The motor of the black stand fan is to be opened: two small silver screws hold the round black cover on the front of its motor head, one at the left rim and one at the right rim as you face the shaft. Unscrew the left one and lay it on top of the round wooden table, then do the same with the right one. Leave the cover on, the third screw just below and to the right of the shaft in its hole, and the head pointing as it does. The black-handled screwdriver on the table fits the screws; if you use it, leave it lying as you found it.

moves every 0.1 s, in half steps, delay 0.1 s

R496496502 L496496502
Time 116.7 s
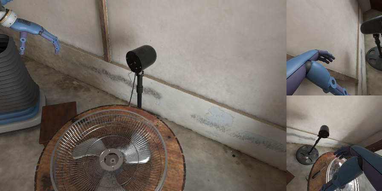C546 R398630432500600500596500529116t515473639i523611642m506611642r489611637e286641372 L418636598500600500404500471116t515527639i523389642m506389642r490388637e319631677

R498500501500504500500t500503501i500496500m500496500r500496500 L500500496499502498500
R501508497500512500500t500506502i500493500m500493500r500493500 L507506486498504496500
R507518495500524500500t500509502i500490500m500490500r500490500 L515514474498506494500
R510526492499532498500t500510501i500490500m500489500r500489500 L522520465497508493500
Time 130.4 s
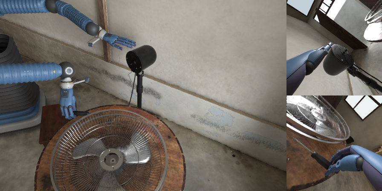C546 R420716419503600502496502400022t515524645i523560642m506561642r490545633e313628388 L476697529554583489425554538031t562380584i527340611m504328618r482337612e341666631

R521458541528488510500 L497500499496502500500
R522474543533486512500 L497498497494502500500
R522484543536486513500 L497498499494500502500
R522484543535486512500 L497496499494500502500
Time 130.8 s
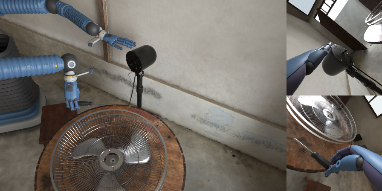C546 R425708429493597523504524403022t515524645i523560642m506561642r490545633e315626390 L475698528554583486425554537031t562380584i527340611m504328618r482337612e341667632

R522484543533486512500 L496496500494500502500
R523484545533486512500 L496498500
R525486544535486512500 L496498500496500502500
R525486544534486510500 L495498498494502502500
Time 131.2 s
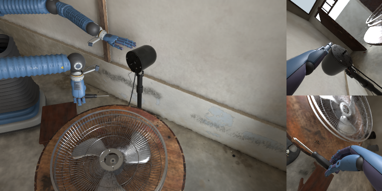C546 R430706440480587545510548413022t515524645i523560642m506561642r490545633e320627393 L475698527552584484424554536031t562380584i527340611m504328618r482337612e341668632

R523486545534486510500 L496498500494502502500
R521486545533486512500 L496496500494500500500
R523488545533486512500 L496496500494500500500
R524488547535486512500 L497498499496500502500
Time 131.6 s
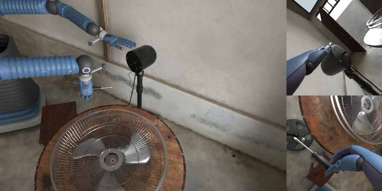C546 R434703450467571562514569428022t515524645i523560642m506561642r490545633e327628398 L475698527551584480423555534031t562380584i527340611m504328618r482337612e341669633

R523488545535486512500 L497498499496500502500
R521488545535486512500 L494498496494500502500
R522490547533486512500 L496498500494500502500
R522490549533486512500 L496498500496502502500
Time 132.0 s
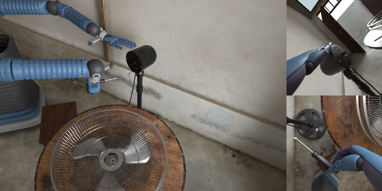C546 R439701460455550574513586450022t516524645i523560642m506561642r490545633e337632405 L475699526550584477422555532031t562380584i527340611m504328618r482337612e341671633

R522488549535486512500 L497498499496502502500
R522490549535486512500 L495498498494500502500
R522490549534488514500 L495498498494500502500
R524490553533488512500 L496498500496500502500
